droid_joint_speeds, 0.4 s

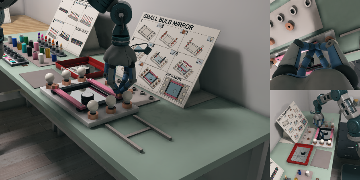R joints -27 65 40 89 0 52 120, 558 -190 64, 0 0 -100, -92 -39 0, 7, tips 0 -13 154, 13 0 155, 0 13 154, -13 0 155. Torso joints 587. Camera -69 -1047 501, 58 72 -38, 79 -62 4

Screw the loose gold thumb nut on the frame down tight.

[0.00, 0.00, -0.06, 0.00, 0.00, 0.06, 0.00, 0.85, 0.000, -0.066, 0.038, 0.103, 0.000, 0.068, 0.000, 0.093, 0.063, -0.099, 0.000, 0.063, 0.000]
